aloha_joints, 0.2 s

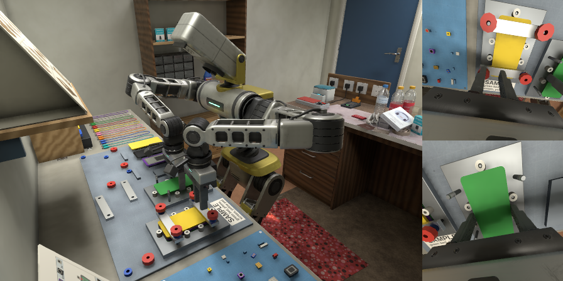R joints 104 -1 -106 98 -78 72 -82, 331 81 904, 0 0 -100, -3 -100 0, 73. L joints 126 71 -122 121 -79 87 -139, 361 301 965, 1 0 -100, -11 -99 0, 27. Torso joints 373. Base. Camera 648 832 1425, -48 -77 -42, -84 54 -3
[2.205, 1.236, -2.122, 2.118, -1.384, 1.512, -2.434, 0.25, 1.823, -0.024, -1.844, 1.715, -1.353, 1.264, -1.438, 0.67, 0.373, 0.000, 0.000, 0.000]

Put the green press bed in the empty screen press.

[2.204, 1.236, -2.122, 2.118, -1.384, 1.512, -2.434, 0.25, 1.813, -0.026, -1.854, 1.715, -1.364, 1.255, -1.435, 0.61, 0.373, 0.000, 0.000, 0.000]
